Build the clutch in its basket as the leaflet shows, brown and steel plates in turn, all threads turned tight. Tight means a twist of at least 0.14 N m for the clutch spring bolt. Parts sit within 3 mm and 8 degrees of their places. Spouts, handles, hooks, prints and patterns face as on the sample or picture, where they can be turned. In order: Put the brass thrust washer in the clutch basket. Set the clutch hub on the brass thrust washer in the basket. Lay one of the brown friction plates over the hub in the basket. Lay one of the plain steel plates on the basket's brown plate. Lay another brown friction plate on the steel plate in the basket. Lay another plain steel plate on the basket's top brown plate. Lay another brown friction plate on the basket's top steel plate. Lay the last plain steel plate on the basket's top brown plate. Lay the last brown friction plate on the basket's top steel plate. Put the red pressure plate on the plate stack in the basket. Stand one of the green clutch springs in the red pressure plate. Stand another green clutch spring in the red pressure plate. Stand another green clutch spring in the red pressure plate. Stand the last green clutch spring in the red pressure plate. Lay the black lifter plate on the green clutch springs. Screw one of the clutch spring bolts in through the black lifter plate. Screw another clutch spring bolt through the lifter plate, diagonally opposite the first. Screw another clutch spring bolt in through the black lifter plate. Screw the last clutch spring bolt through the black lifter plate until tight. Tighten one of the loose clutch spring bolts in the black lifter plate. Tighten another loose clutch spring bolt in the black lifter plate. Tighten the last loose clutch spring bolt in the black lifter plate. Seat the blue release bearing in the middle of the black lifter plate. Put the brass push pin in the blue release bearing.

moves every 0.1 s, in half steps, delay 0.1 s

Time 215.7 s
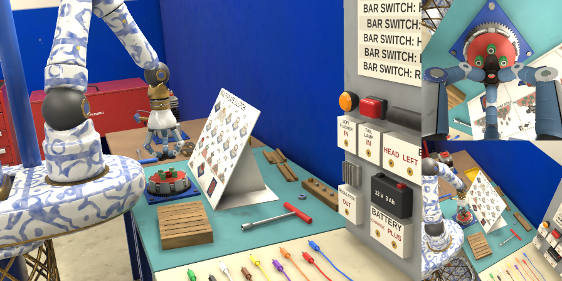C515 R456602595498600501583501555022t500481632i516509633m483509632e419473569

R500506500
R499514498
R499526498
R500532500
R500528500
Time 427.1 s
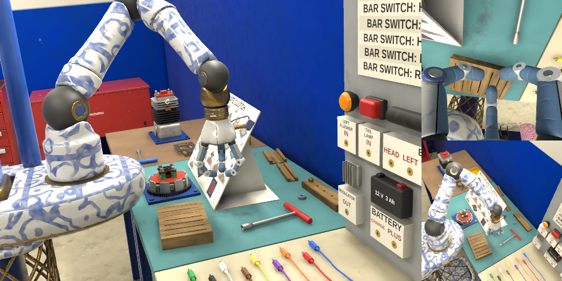C515 R502597531500600501492501400025t500480632i518510633m482510632e452490575

R594528507499512498500
R597532523499508498500
R597534531499506498500
R594536541501504498500e543566504
R588536551501504498500
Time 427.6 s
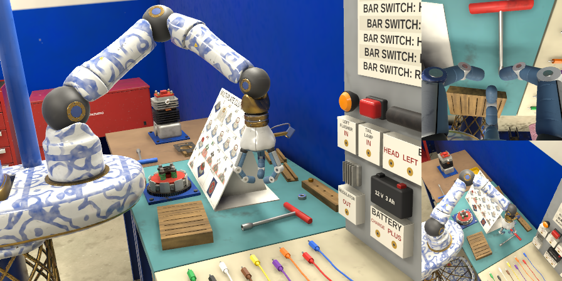C515 R526604533499600500481500402025t500480632i518510633m482510632e467505575

R580536564
R574534572
R563534579
R557534579
R546532570
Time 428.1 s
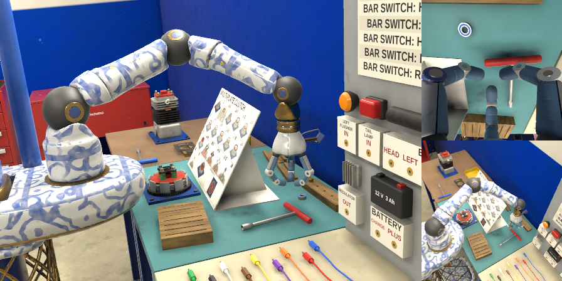C515 R546613548499600500479500402025t500480632i518510633m482510632e476522575

R536528556
R524520539
R516514525
hold
hold
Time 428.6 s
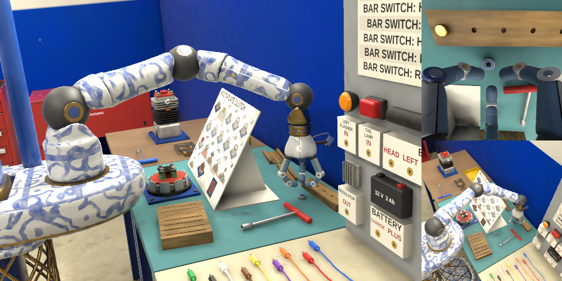C515 R554620560499600500479500402025t500480632i518510633m482510632e479531575

R501498502
hold
hold
R500500500e503486489
Re508468472
